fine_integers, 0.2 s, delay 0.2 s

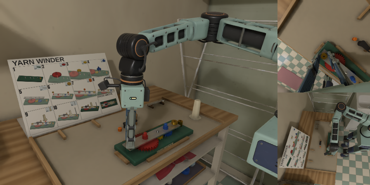R 399 256 77, 0 0 -100, 83 -56 0, 33. Base. Camera -2 589 416, 70 -63 -34, -66 -75 4
39915,25584,7663,27718,14781,-4,3289,0,0,0

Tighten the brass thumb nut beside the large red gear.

39945,25588,7626,17733,25940,7,3293,-6,3,0
